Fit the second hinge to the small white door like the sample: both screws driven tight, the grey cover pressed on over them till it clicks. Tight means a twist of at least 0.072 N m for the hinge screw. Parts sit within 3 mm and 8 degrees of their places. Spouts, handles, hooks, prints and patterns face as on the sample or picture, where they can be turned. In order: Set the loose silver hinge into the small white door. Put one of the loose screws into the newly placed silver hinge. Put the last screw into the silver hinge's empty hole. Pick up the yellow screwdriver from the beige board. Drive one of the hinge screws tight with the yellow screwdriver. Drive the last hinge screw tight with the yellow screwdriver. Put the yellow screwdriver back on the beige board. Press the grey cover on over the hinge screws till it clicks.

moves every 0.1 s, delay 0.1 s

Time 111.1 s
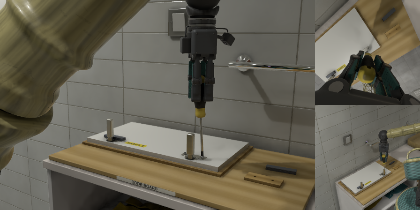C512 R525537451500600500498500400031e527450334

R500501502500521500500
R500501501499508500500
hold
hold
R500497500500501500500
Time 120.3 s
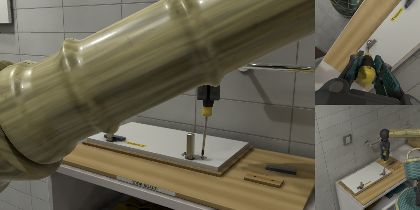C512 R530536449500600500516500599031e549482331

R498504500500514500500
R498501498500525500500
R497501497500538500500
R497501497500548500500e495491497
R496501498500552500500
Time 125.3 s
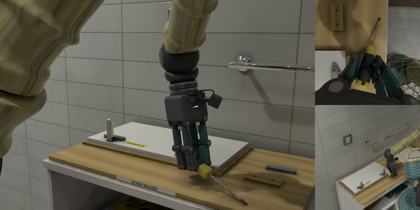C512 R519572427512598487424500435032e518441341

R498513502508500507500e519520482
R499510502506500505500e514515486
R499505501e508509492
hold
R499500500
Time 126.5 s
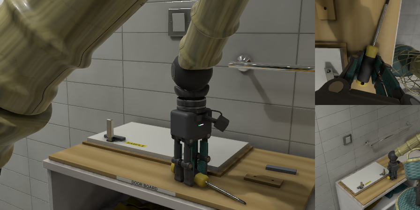C512 R518579429501600499424500435034e527450333

hold
hold
hold
R499490500500500500539
R500479500
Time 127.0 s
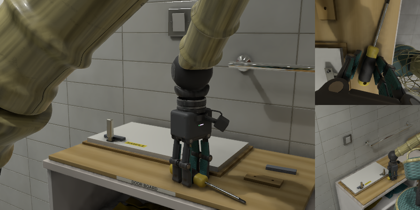C512 R518579429501600500424500435044e527450333

R501467500e493496480
R505463501500498500500e495499478
R515471504500487500500e505509482
R524484508500474500500e517520488
R533494511499466500500e524529493
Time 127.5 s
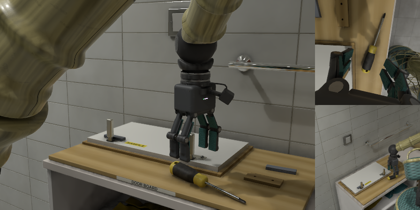C512 R521564429501600500429501429083e525450323

R538498512499463500500e525532497
R540500512500462500500e524531499
R540501512500461500500e522529501
R540504512500461499500e519527504
R539507512500462499500e517525506
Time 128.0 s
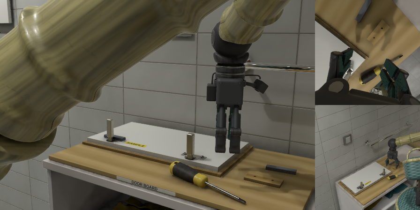C512 R541563435500600500490500401083e538466321

R539508512500462499500e516524508
R539508512500462499500e514522510
R540510512500461499500e512520512
R539512512500462499500e511519513
R535514511500466499500e510517513
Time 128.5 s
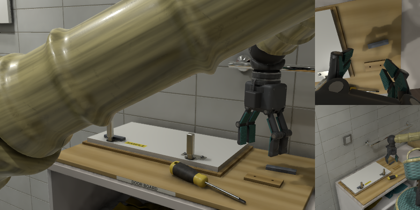C512 R563567441499600500558500418083e546479326

R529515509500471499500e508514512
R519514506500480499500
R509512503501490499500
R502506502501496499500
hold
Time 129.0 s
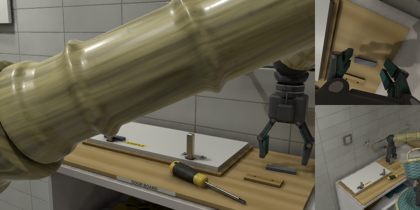C512 R576575445499600500587500451083e550486331

hold
R499499500
hold
hold
R499503502
R498506503
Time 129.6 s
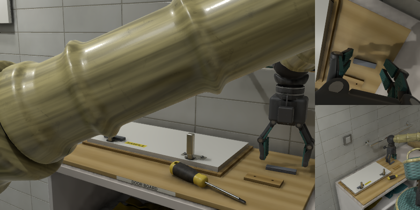C512 R576575445500600500588500452083e550486332

R498509503
R498510502500499500500
R499509501
R499507500
hold
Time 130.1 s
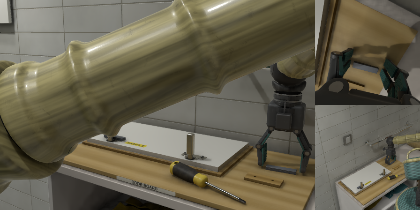C512 R576580446500600500588500453083e551486334

hold
hold
hold
R500500500500500500460
R500500500500500500460
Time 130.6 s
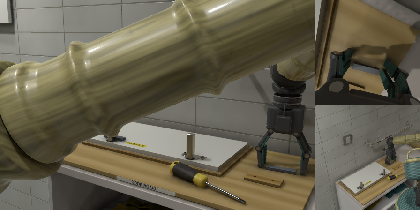C512 R576581446500600500588500453083e551487334

R499499500500500500460
R500501500500500500460
R500501500500500500490
R500501500500500500490
R500501500500500500490
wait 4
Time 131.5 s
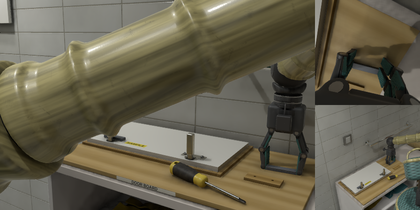C512 R576581446500600500588500453069e551487334

R498492500e500500497
R494485501e499497496
R481483504500501500500e496491499
R465486508500502500500e494487503
R452489511500503499500e493485507
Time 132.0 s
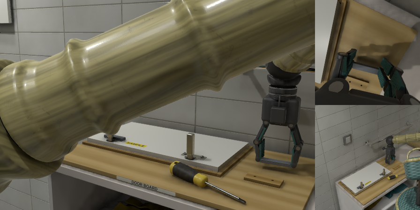C512 R571575447500600500588500452069e550485333

R445489512500503500500e492482510
R442491512500503501500e491481513
R441492512500503501500e490481516
R442493512500503501500e490482518
R445494512500503501500e489482520
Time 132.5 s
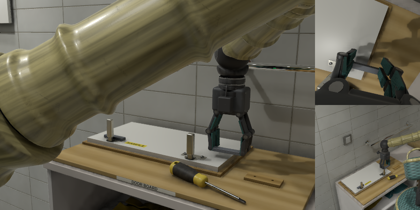C512 R541571454501600500585500447069e545475339

R457498509500503501500e491486518
R469502506e494491514
R484507503500501501500e498498509
R494510502e501503506
R499507501
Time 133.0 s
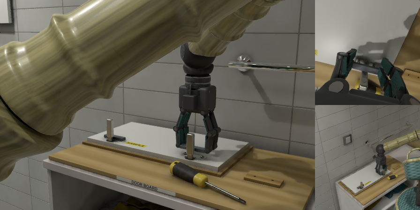C512 R524572457500600500583500444069e541468347

hold
hold
hold
R501501499
R502501499500499500500
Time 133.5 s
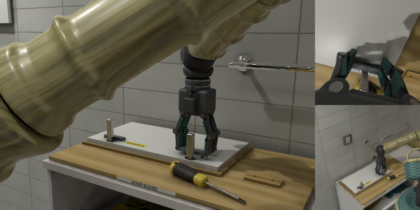C512 R524573457500600500583500444069e542469348

R501502499
R500503500
R499504500
R499505500
R500506500
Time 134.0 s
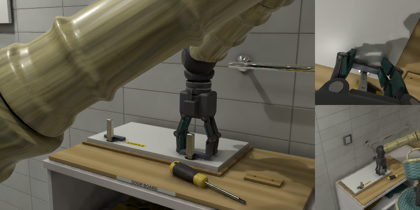C512 R525575457500600500583500445069e542470348

R500507500
R500510500
R500512500
hold
hold
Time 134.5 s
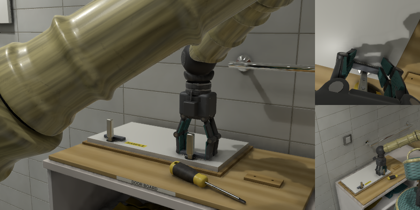C512 R525575457500600500583500445069e542470349

R500505500
R500499500
R500498500e501501498
Re502502499
R500498500
hold
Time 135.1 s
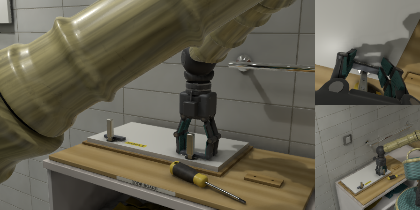C512 R525575457500600500583500445069e542470348

R499499500
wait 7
R499499500500500500514
hold
hold
R500500500
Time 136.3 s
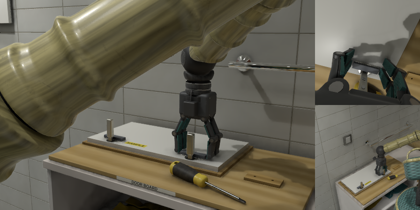C512 R525575457500600500583500445084e542470348

hold
hold
R499498500
R500490500
R500479500
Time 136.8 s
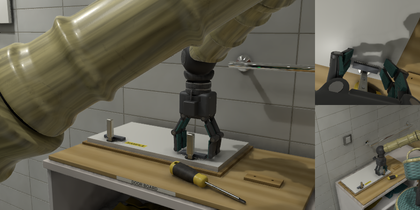C512 R525574457500600500583500445083e542470348

R499466500e495491490
R499456500e493489488
R500454500e492488489
R499458500e492488491
R499470500e494491495
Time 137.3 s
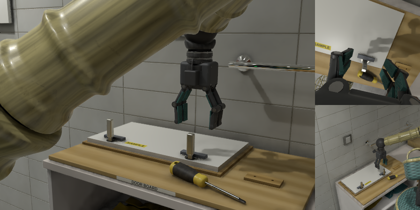C512 R525554457500600500583500445083e539465342

R500481501e496495498
R499492500e498498500
Re499499500
hold
hold
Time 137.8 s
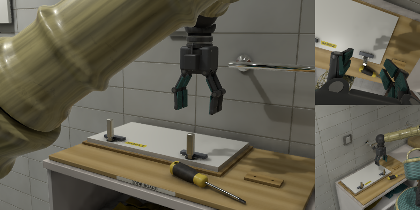C512 R525547457500600500583500445083e537462341

hold
hold
R500499500
hold
hold
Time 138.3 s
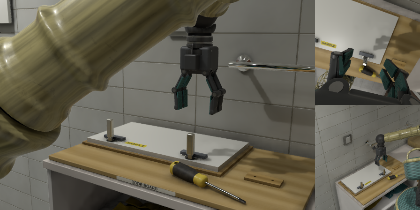C512 R525547457500600500583500445083e537462341

hold
hold
hold
hold
hold
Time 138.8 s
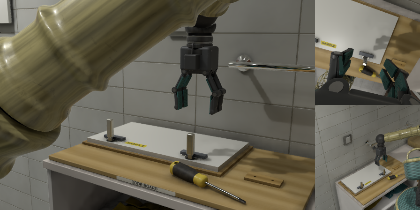C512 R525547457500600500583500445083e537462341

done
